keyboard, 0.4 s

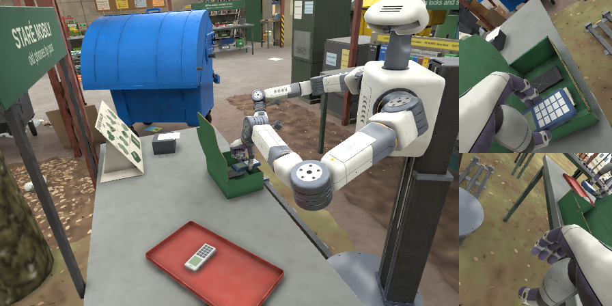R 145 648 1443, 0 99 -14, 3 -14 -99, 52, tips 15 13 124, 21 80 125, 4 80 126, -13 80 121, -28 83 109. L 29 565 1032, -1 100 2, 46 2 -89, 40, tips 15 -18 124, 23 -73 126, 7 -73 125, -10 -42 56, -22 -42 51. Base. Camera 1499, -3 45 89, 100 6 0

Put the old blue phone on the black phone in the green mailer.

L> a44 f4 w84 e3 x14
